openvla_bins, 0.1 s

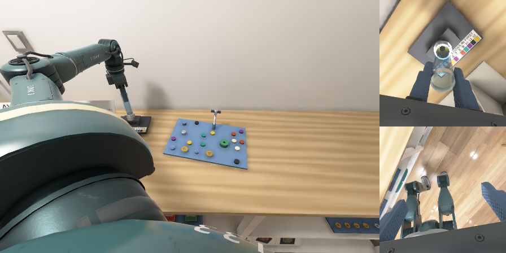R 377 106 121, 0 74 67, 69 48 -53, 110. L -300 -135 723, 0 74 67, 47 59 -66, 29. Base. Head 46 42. Camera 555, 0 -74 -67

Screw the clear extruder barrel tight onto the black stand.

128 128 128 128 128 128 255 128 128 128 128 158 155 0 128 128 128 128 128
